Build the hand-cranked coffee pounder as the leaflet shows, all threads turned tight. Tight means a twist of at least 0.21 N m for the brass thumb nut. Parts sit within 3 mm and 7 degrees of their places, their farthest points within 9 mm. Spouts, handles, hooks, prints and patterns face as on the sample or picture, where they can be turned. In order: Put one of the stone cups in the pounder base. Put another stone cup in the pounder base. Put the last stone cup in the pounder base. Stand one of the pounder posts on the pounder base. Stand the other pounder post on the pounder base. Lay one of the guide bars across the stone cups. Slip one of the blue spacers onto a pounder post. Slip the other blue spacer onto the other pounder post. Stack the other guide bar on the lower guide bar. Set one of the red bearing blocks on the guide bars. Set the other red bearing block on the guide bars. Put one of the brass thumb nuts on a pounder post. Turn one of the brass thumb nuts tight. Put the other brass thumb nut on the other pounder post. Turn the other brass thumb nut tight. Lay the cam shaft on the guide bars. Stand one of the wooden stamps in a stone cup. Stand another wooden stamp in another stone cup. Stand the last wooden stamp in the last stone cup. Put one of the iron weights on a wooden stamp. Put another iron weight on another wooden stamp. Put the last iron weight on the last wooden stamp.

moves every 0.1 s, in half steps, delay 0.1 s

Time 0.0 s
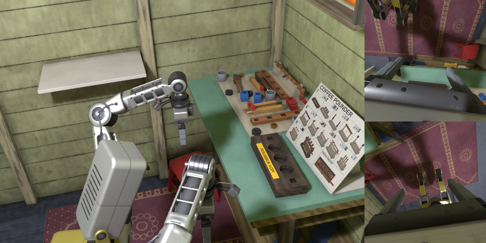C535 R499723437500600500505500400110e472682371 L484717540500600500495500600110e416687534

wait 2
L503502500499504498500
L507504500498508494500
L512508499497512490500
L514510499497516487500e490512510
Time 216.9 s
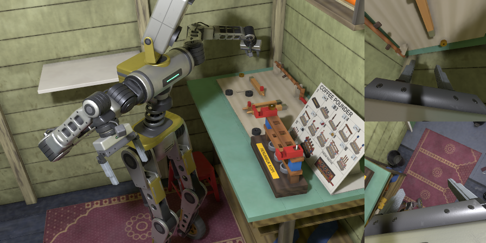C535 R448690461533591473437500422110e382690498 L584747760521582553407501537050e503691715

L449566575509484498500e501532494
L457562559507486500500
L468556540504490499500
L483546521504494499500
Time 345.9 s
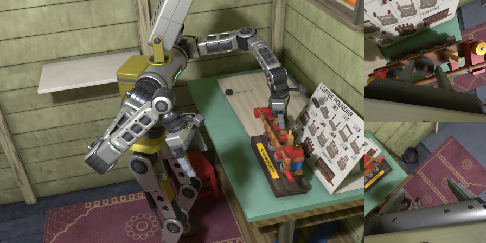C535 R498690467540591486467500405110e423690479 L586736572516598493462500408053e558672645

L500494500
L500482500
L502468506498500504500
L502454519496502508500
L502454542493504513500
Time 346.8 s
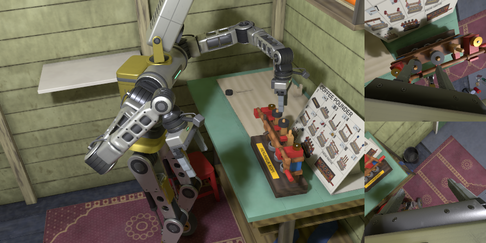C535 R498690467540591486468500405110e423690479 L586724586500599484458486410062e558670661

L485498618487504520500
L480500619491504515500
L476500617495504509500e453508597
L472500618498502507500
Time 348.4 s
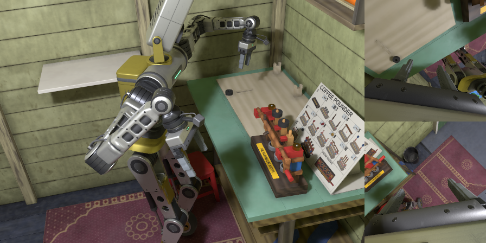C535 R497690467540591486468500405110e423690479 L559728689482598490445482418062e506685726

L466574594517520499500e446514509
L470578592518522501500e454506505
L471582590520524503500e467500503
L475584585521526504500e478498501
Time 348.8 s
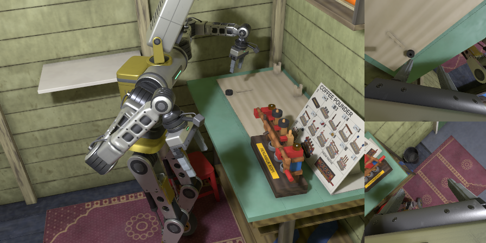C535 R498690467540591486468500405110e424690479 L553742708482598503435490424062e494687728

L478584580521528504500e488494501
L484578565518526504500e500492500
L488570547514522505500e512498499
L495556526510514503500
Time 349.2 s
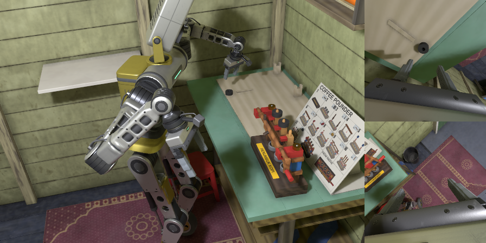C535 R498690467540591486467500405110e423690479 L547762727481595523420499440062e491686729

L499544511
L500532503
L500522500500500500500
L500512500
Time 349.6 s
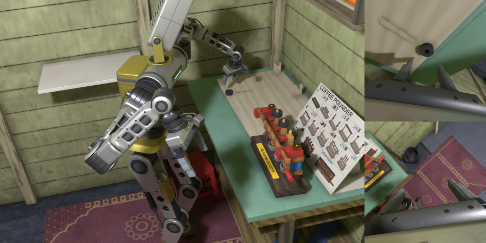C535 R498690467540591486467500405110e423690479 L546773731481594529417500445062e495686728

hold
hold
hold
L502506499
L502516499
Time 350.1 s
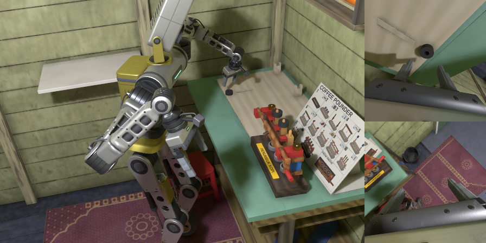C535 R498690467540591486467500405110e423690479 L546774731481594529416500445062e496686728

L500526500
L500534500499500498500
L500538500
L500538497
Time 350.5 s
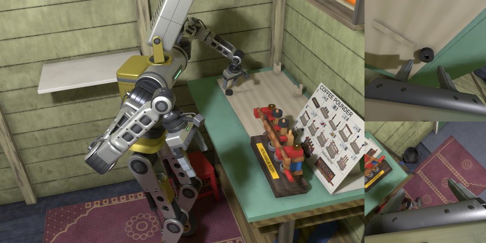C535 R498690467540591486467500405110e423690479 L547780731481594528416500445062e499686727

L500534497
L500530500
L500520500
L500510500
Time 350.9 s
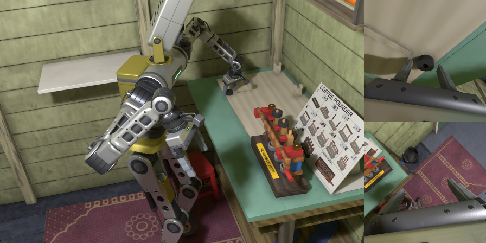C535 R498690467540591486467500405110e423690479 L547787731482594528416500445062e505687726

L500504500
hold
hold
L500500500500500500460
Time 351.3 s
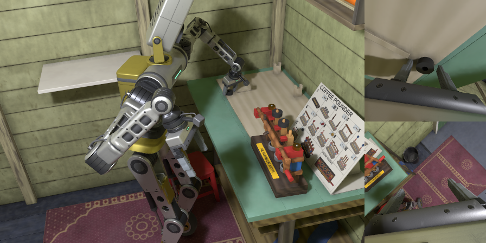C535 R498690467540591486467500405110e423690479 L546789731482594528416500445062e506687726

L500500500500500500460
L500500500500500500460
L500500500500500500490
L500500500500500500490
L500500500500500500490
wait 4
L502488499500502500500
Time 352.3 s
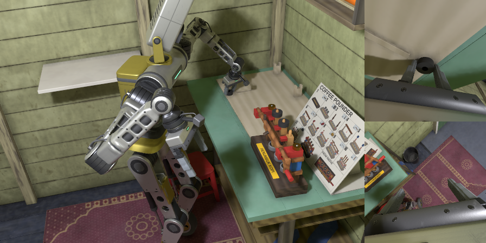C535 R498690467540591486467500405110e423690479 L546789731482594528416500445043e506687726

L505476496e492492506
L518464484500506500500
L533456467500512500500
L557454449500520500500
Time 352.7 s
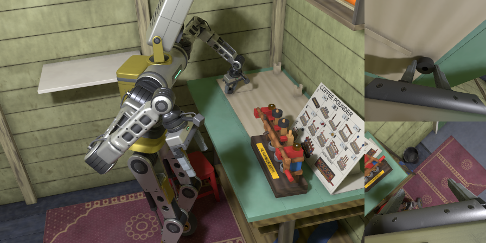C535 R498690467540591486467500405110e423690479 L548784729483594529415500447043e504686726

L573458434501526502500
L580462423501530502500
L583462421500532500500
L586462421500532500500
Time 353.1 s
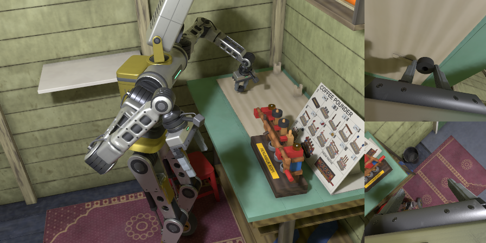C535 R498690467540591486467500405110e423690479 L563775716488594532407500464043e513687723

L586464421500530500500
L585464420500530500500
L582464416499532498500
L574464413499532498500e565488450
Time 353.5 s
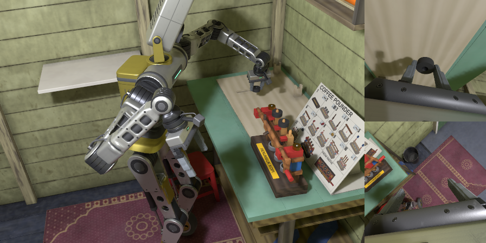C535 R498690467540591486467500405110e423690479 L582767698495594534401500487043e528688715

L563464408502534499500e560484446
L549460399502534499500e551488448
L537462393500536500500
L531462390500536500500
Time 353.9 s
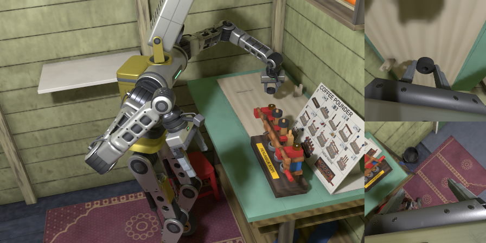C535 R498690467540591486467500405110e423690479 L596759677505594534401500513043e541685703

L529462387500536500500
L527460388500536500500
L527460388500536500500
L527458388499538498500
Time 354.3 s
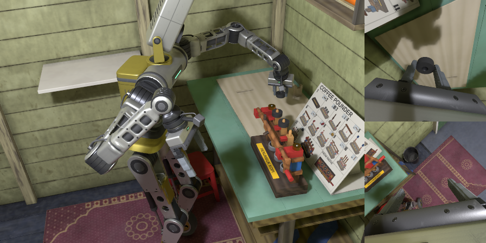C535 R498690467540591486467500405110e423690479 L602750652514594531408500540043e550683690

L527458388499538498500
L523460389500536500500
L517460388500534500500
L506460387500534500500
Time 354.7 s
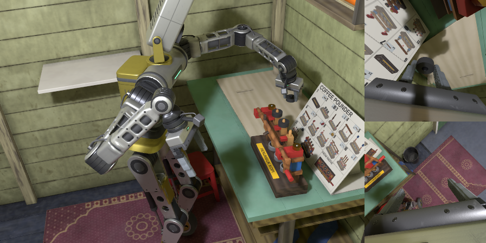C535 R498690467540591486467500405110e423690479 L608742627522594526423500564043e557680673

L492460388500534500500
L476464390499534498500
L466464390499532498500
L463464390500530500500
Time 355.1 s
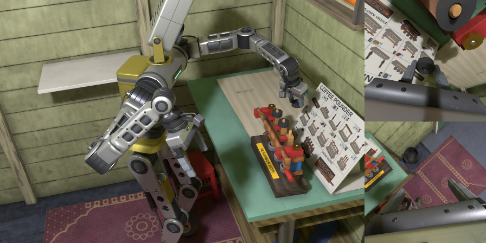C535 R498690467540591486467500405110e423690479 L606733602528594519443500582043e559677656

L461466391500530500500
L460466389500532500500
L461466391500532500500
L462468395500530500500
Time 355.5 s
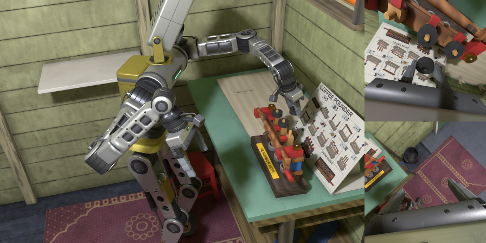C535 R498690467540591486467500405110e423690479 L599727581531594513461500592043e557673639

L465474403499526498500
L473490425499520498500
L482506451500514500500
L490522475500508500500
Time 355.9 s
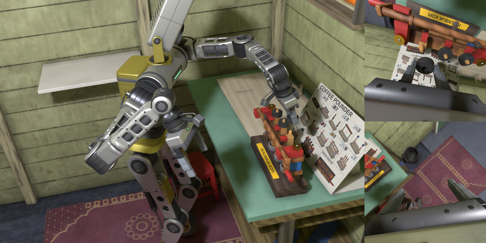C535 R497690467540591486467500405110e423690479 L590721557534594506483500599043e551672623

L498528491
L500524500
L500514500
L500506500
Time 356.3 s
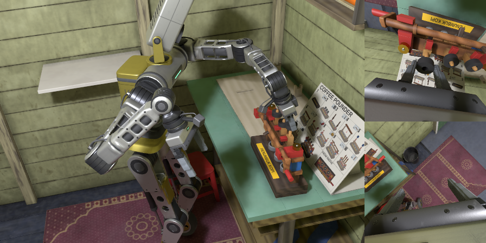C535 R498690467540591486468500405110e423690479 L589726554534594505486500599043e551674621

L500502500
hold
hold
L498500501
L498504501498500501500
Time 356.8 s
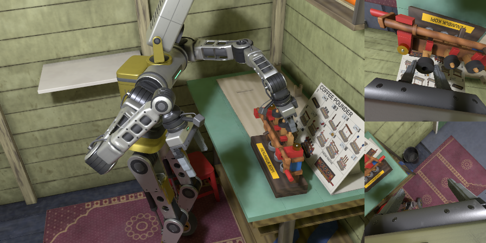C535 R498690467540591486467500405110e423690479 L589727554534594505486500599043e551675620

L500508503
L498512501
L498514501
L500516500
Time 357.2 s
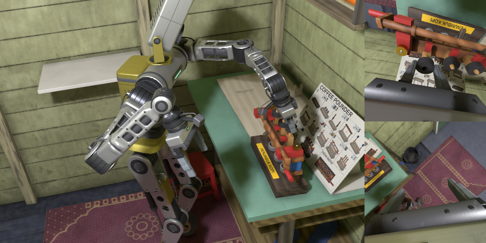C535 R498690467540591486467500405110e423690479 L589728554534594504486500599043e551676621

L500516500
L500516500
L500518500
L500516500
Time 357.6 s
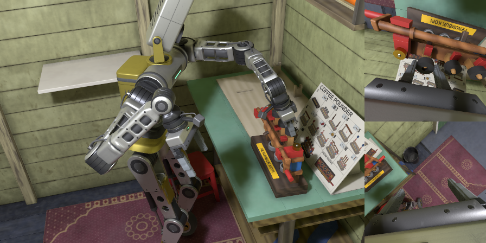C535 R498690467540591486467500405110e423690479 L589733554534594504486500599043e551678621

L500512500
L499506498
hold
L500502500
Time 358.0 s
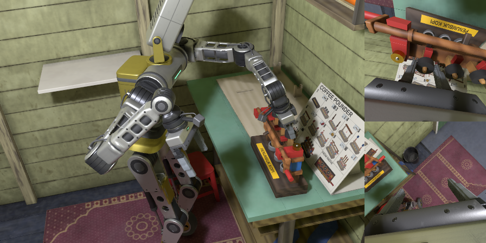C535 R498690467540591486467500405110e423690479 L589735554534594504486501599043e551679621

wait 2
L500502500500502500510
hold
L501502502500500500500
hold
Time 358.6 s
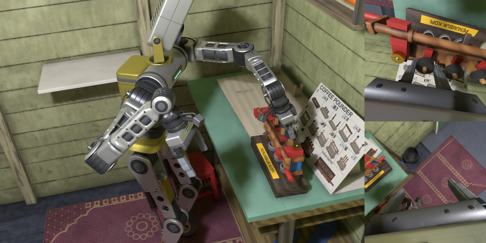C535 R497690467540591486467500405110e423690479 L588735554534594504487500599043e552679621

hold
hold
L500494500
L499482498
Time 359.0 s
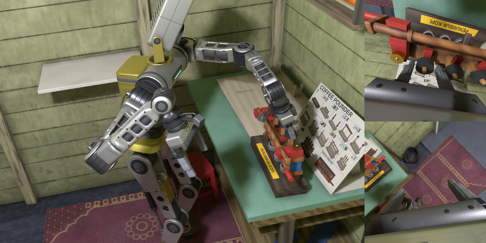C535 R498690467540591486467500405110e423690479 L589736554534594504487500599053e552679621

L494466502
L485454507
L469448512
L452448519
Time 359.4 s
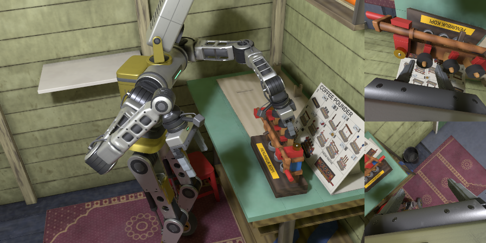C535 R498690467540591486467500405110e423690479 L587729555534594504487500599053e552676623

L443454524
L440464524
L449472519
L464482515
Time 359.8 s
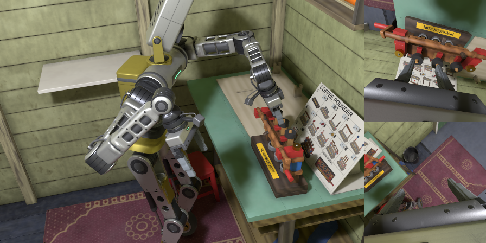C535 R498690467540591486468500405110e423690479 L575719559534594504487501599053e553669629

L479490509
hold
hold
L500500500
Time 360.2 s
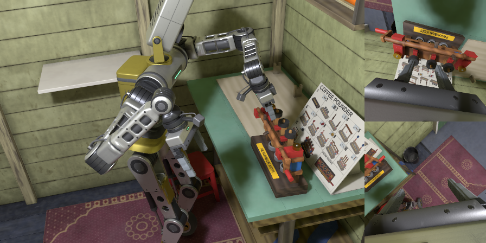C535 R498690467540591486467500405110e423690479 L570716562534594504487501599053e554667631

hold
hold
hold
hold
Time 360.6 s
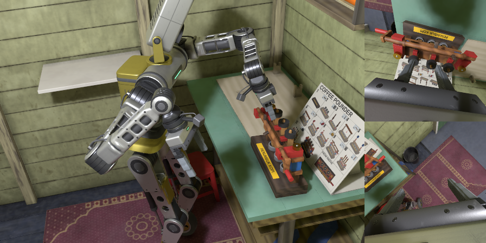C535 R498690467540591486467500405110e423690479 L570716562534594504487500599053e554667631

hold
hold
hold
hold
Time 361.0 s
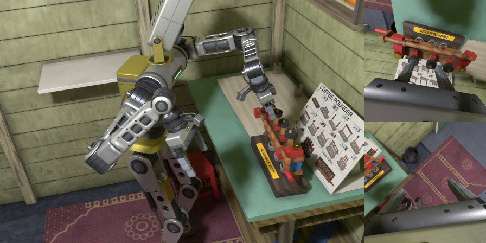C535 R498690467540591486467500405110e423690479 L570716562534594504487500599053e554667631

done
